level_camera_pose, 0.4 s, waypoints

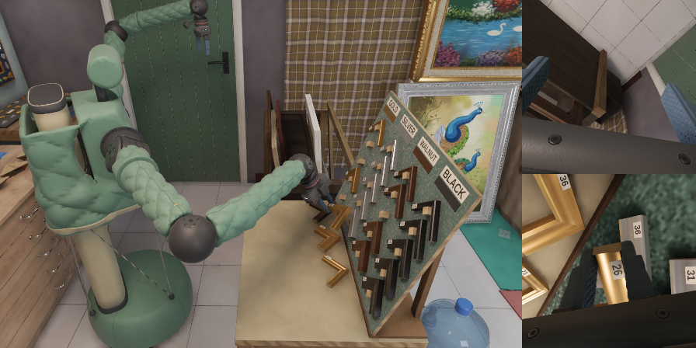R 244 812 1054, 56 83 -1, 60 -39 69, 25. L -302 449 1904, 0 100 0, -47 0 88, 110. Base. Camera 1689, 0 54 84, 100 1 0
R561703513556583499560461569025 L425612726500600500453500588110 B500500500

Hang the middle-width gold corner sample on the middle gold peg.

R575684544587550499536439570000
